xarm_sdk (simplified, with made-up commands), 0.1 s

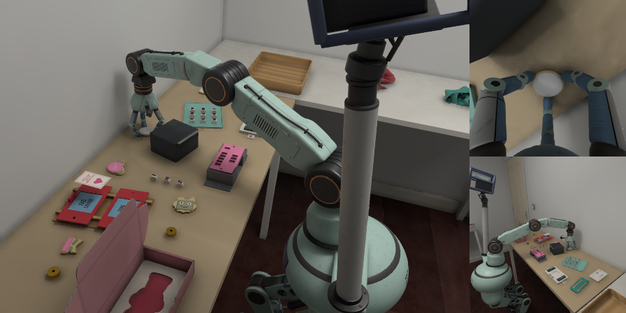R 617 -233 866, 1 0 -100, 99 16 1, 51, tips 0 -33 146, 29 17 146, -30 17 147. Base. Camera 16 793 1595, 21 -79 -58, -95 -30 7
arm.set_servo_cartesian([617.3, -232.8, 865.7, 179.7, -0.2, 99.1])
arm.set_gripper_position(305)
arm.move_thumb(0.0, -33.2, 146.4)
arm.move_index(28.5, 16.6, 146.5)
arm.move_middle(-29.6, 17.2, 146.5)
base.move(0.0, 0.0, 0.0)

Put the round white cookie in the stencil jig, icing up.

arm.set_servo_cartesian([614.5, -235.5, 877.4, 179.6, -0.2, 99.1])
arm.set_gripper_position(217)
arm.move_thumb(0.0, -30.3, 145.2)
arm.move_index(24.5, 14.0, 145.2)
arm.move_middle(-25.3, 14.6, 145.0)
base.move(-0.1, -0.1, 0.0)
